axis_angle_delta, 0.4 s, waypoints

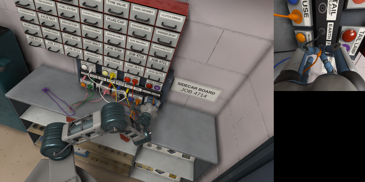R 685 -217 837, 98 -5 -21, 11 -70 71, 6, tips 0 -13 156, 20 0 157, 0 13 156, -45 0 164. Base. Camera -83 -232 1644, 70 12 -70, 30 -94 14

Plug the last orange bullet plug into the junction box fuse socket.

position: 0.5 0.0 0.1; rotation: 0.44 0.02 -0.90 0.2; gripper: 0.0; thumb: 0.0 2.8 -1.8; index: 0.0 0.0 0.0; middle: 0.0 -4.1 -3.5; ring: 0.0 0.0 0.0
base: 0.0 0.0 0.0
